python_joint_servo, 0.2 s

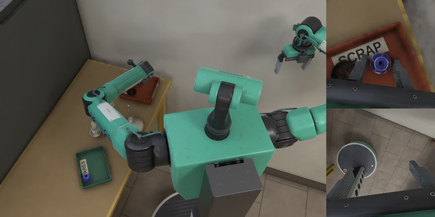R joints 17 113 7 126 -58 96 -144, 354 -416 1231, 0 0 -100, 0 -100 0, 110. L joints 70 27 -91 73 -134 71 88, 755 213 824, 40 24 -88, 52 -85 1, 50. Torso joints 676. Base. Camera -460 257 2207, 58 -9 -81, -17 -98 -1
right.servo_j([0.295, 1.967, 0.127, 2.206, -1.004, 1.672, -2.510])
right.gripper.move(0.110)
left.servo_j([1.216, 0.472, -1.584, 1.266, -2.335, 1.244, 1.534])
left.gripper.move(0.050)
torso.move(0.676)
base.move(0.000, 0.000, 0.000)

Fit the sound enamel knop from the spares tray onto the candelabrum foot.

right.servo_j([0.296, 1.966, 0.127, 2.207, -1.004, 1.673, -2.510])
left.servo_j([1.222, 0.480, -1.582, 1.291, -2.334, 1.259, 1.542])
